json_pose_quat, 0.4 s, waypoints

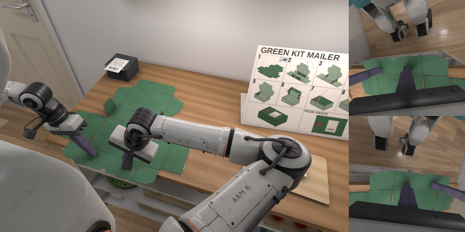R 336 -24 25, 1 36 -93, 1 93 36, 0. L 337 109 18, -1 -37 -93, 2 93 -37, 0. Base. Camera 57 -288 647, 63 21 -75, 31 -95 0
{"right": {"position": [0.336, -0.024, 0.025], "rotation": [0.002, 0.007, 0.983, 0.184], "gripper": 0.000}, "left": {"position": [0.337, 0.109, 0.018], "rotation": [0.003, -0.010, -0.982, 0.190], "gripper": 0.000}, "base": [0.000, 0.000, 0.000]}

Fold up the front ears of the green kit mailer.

{"right": {"position": [0.336, -0.023, 0.017], "rotation": [0.001, 0.008, 0.982, 0.191]}, "left": {"position": [0.337, 0.108, 0.017]}}
